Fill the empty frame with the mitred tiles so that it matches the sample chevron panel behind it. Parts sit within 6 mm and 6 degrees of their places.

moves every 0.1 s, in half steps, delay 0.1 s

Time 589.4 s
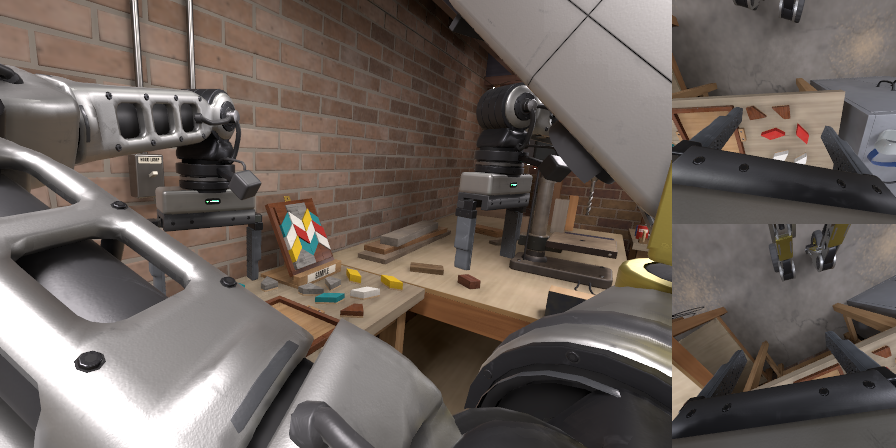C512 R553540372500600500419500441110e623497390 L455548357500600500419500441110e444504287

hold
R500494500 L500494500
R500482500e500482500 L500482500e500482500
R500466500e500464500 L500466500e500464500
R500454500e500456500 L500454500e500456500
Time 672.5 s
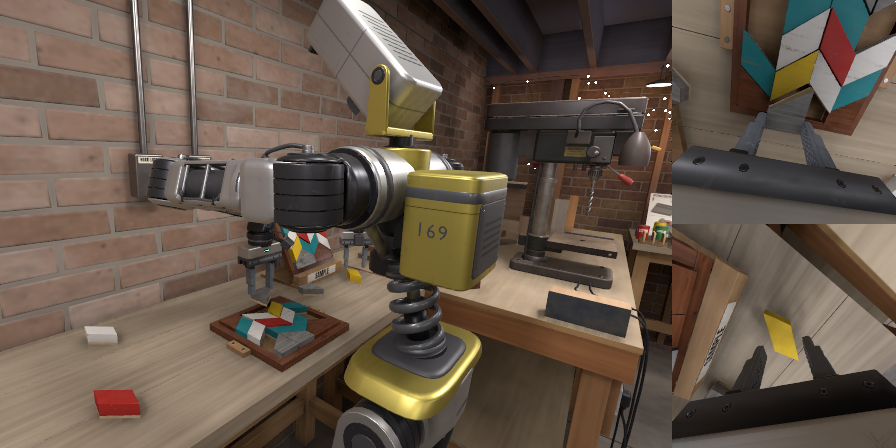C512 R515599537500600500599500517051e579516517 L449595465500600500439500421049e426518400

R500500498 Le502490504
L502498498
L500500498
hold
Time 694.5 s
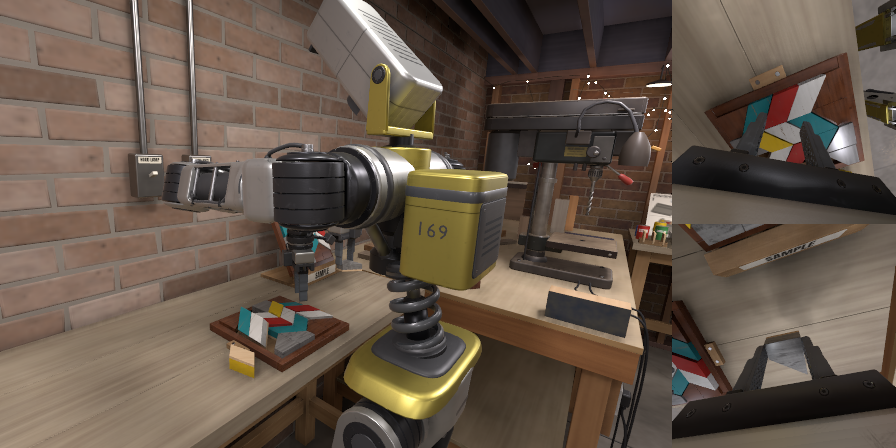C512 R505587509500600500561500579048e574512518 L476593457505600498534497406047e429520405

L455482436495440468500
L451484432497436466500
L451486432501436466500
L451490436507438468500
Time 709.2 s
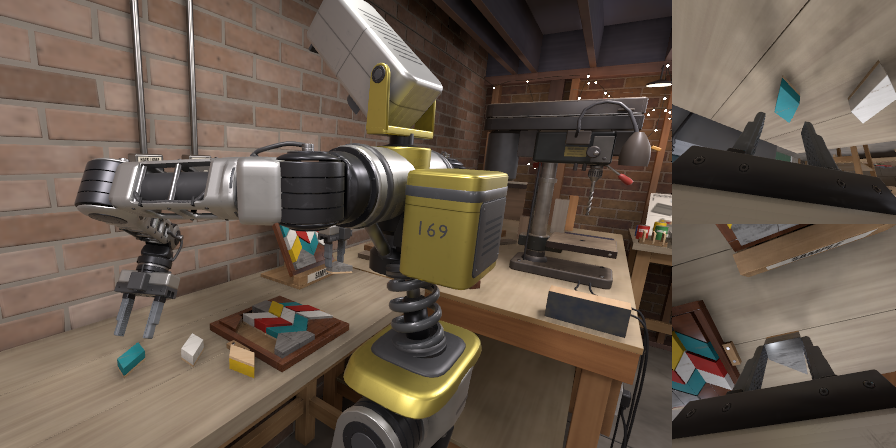C512 R496586501500600500561500579048e564511520 L396597407495584446599500490052e415520375

R413502429e388494494 L498494490534498497500
R413504429498498502500e389496484 L498500490540498496500
R413506429 L500502490544500496500
R413508429 L500504490542500496500
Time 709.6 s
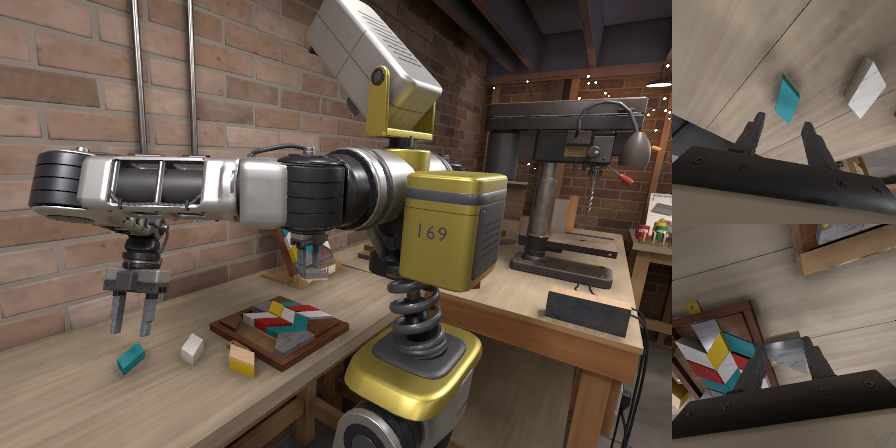C512 R476587486500600500561500579048e540511519 L396596405497596471600500490052e413516359

R413512429 L498510492536498497500
R413516429 L500518494530500495500
R413518431 L500516496522500497500
R415518433 L500510498512500500500
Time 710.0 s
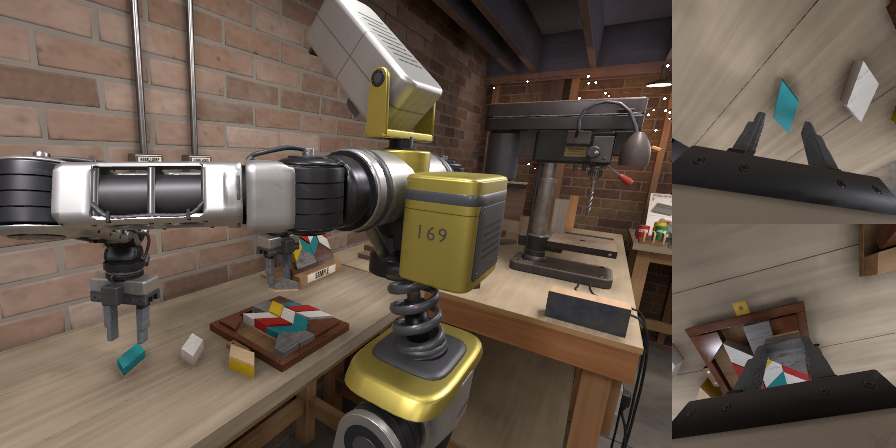C512 R455591468500600499561500579048e512515507 L396598403500600498600500491052e415518340

R428520441 L500506498
R442522452 Le500492500
R461514470
R477506483
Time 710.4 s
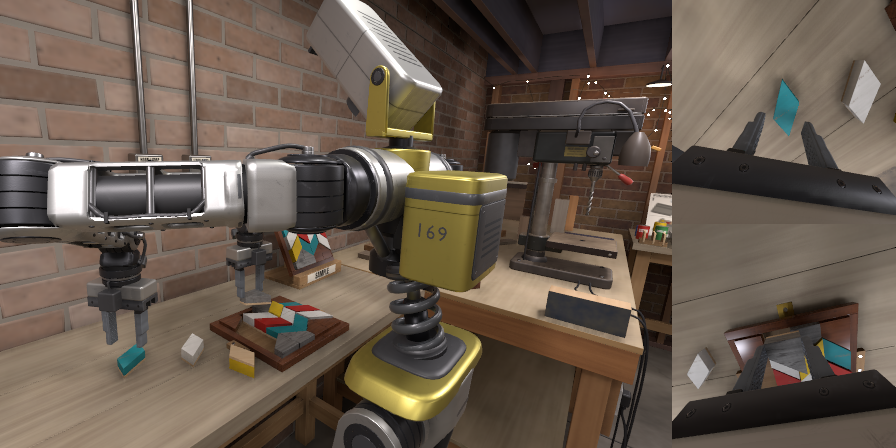C512 R442595457500600499561501579048e500519495 L396599403500600500600500491052e415517339

R490500494
hold
hold
L500500500502500500500
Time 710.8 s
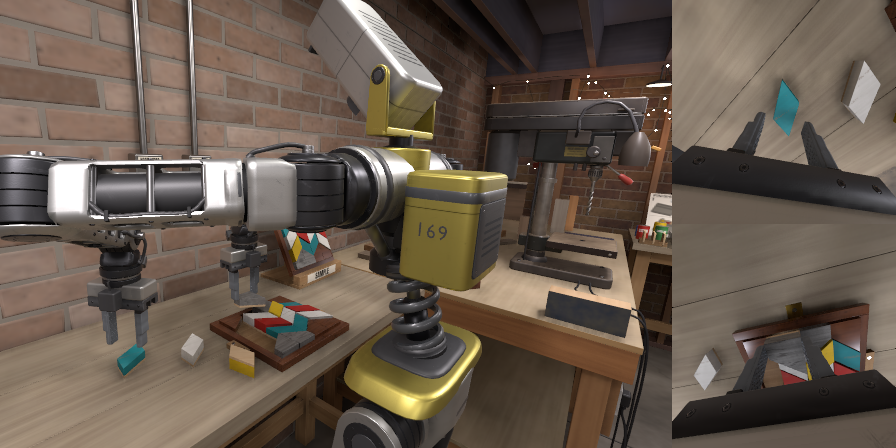C512 R440595457500600499561501579048e499520494 L396599403500600499600500491052e415518339

R500500500
hold
hold
R502506500 L502504502
R502514498502500498500 L502510504498502498500
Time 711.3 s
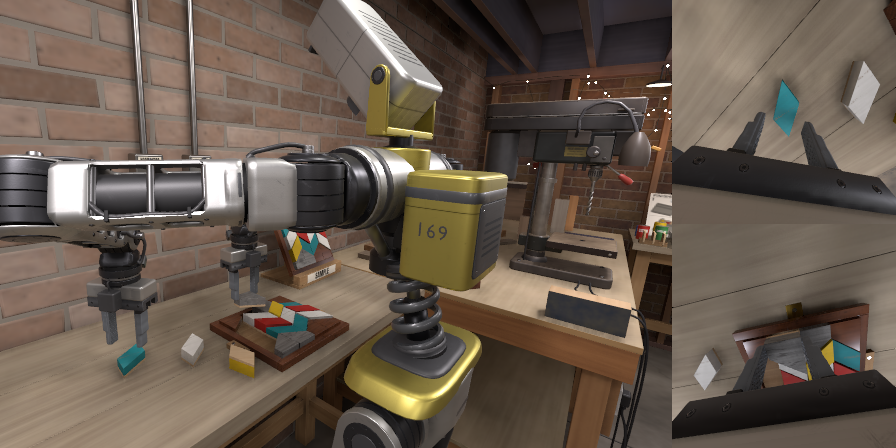C512 R440595457500600499561501579048e499520494 L396599403500600500600500491052e415518339

R502522500 L502514502
R502526500 L500516500
R508522496 L500518500
R512516492 L502520500
